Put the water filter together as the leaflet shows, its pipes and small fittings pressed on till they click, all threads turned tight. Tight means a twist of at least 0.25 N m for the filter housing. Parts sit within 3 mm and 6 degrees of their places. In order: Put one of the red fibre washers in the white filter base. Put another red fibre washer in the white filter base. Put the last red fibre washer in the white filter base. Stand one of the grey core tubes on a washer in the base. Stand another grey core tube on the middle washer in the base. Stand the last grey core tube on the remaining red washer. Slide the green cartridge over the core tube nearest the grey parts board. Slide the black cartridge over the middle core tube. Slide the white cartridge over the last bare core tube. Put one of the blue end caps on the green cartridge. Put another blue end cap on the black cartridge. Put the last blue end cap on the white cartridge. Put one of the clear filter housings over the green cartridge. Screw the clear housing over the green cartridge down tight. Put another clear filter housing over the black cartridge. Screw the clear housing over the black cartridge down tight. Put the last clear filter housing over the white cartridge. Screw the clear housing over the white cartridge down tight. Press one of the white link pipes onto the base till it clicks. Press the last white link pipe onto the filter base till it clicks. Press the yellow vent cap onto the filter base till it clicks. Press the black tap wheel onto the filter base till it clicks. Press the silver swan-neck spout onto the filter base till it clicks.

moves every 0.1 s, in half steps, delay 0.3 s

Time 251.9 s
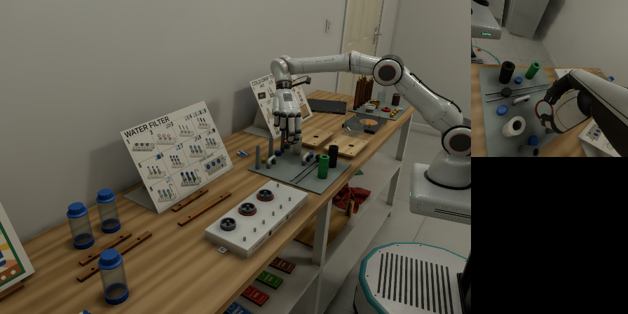C526 R556652613499600500508500400036t521541676i533596678m509600679r486560580l469559572e642581602

B500502500
B502511500
B506527500
B509541500
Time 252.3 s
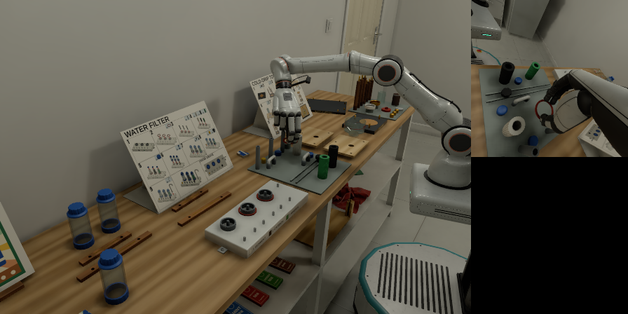C526 R556652613500600500508500400036t521541676i533596678m509600679r486560580l469559572e642582602

B510549500
B511551500
B510546500
B507535500
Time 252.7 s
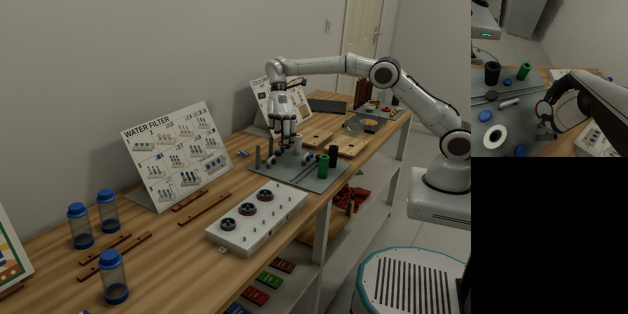C526 R549652602500600499508499400036t521541676i533596678m509600679r486560580l469559572e635582593

B504519500
hold
hold
hold
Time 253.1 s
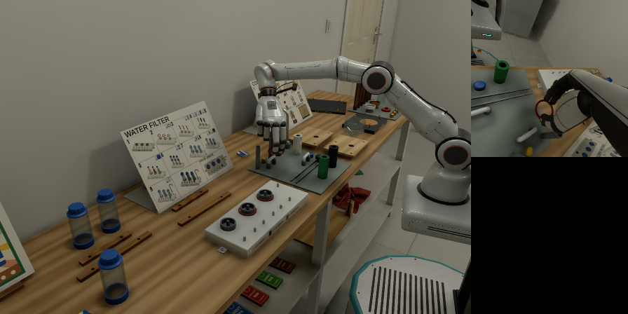C526 R538652586500600500508500400036t521541676i533596678m509600679r486560580l469559572e623582575

hold
hold
hold
hold
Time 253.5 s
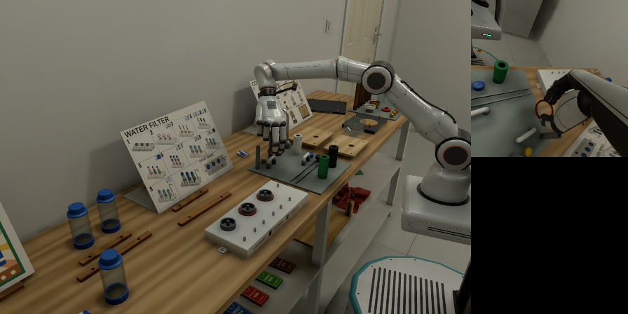C526 R538652587500600500508500400036t521541676i533596678m509600679r486560580l469559572e623582576

R498482491500502500500
R493466481500504500500
R480470455500512500500
R468486429500522500500
R457498405501532502500
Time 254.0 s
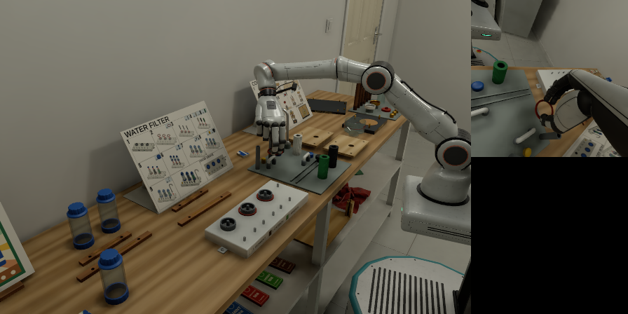C526 R538651586500600500508500400036t521541676i533596678m509600679r486560580l469559572e623581575

R451504391500540503500
R448506384498548504500
R447506382499554506500
R449504385499554506500
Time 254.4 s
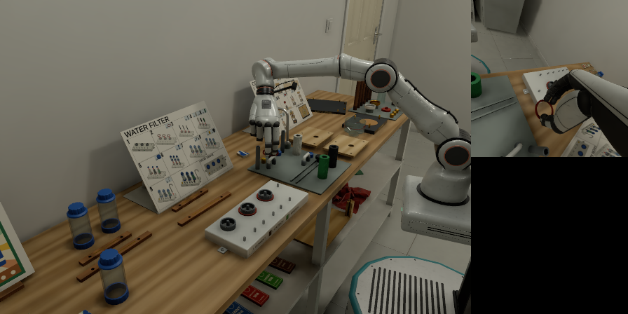C526 R531647572501600500492501400036t521541676i533596678m509600679r486560580l469559572e624577569

R450504390499554506500
R451506391499554506500
R452504388501554507500
R451504391501552507500
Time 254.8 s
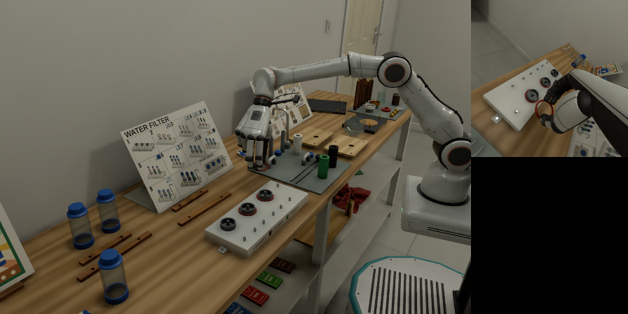C526 R520649547503600501456502410036t521541676i533596678m509600679r486560580l469559572e628570558

R454504394499548508500
R454506399498544507500
R458504403499540506500
R458504406501536504500
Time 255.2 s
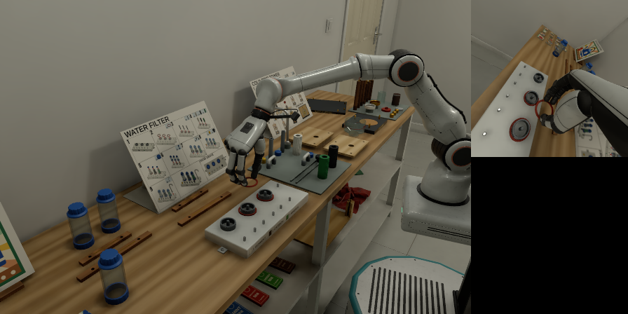C526 R509651523503600501424502435036t521541676i534596678m509600679r486560580l469559572e630567546

R461506411501530504500
R468518426501522504500
R477530447501514504500
R487536470501508504500
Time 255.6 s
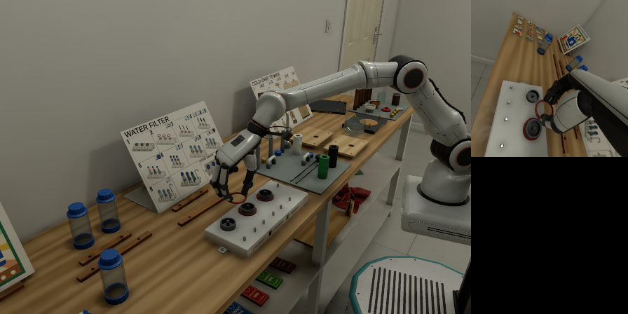C526 R499653502502600500408502461036t521541676i534596678m509600679r486560580l469559572e627570536

R496534488
R502520499
hold
R503498500
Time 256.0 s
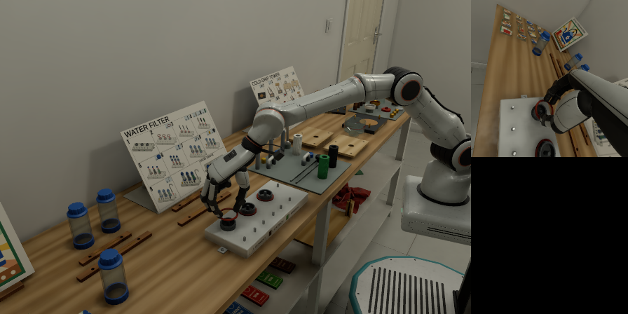C526 R494659490501600500404501473036t521541676i534596678m509600679r486560580l469559572e622576529

hold
hold
hold
hold
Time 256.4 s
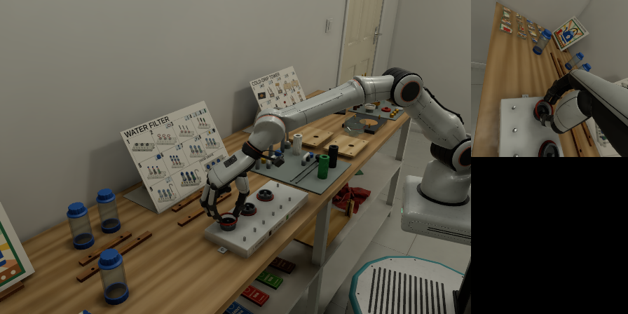C526 R494662489500600500404500473036t521541676i534596678m509600679r486560580l469559572e622577529

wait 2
R502500503
R502504503
R502506503
R502506503
R502504503
R504506502
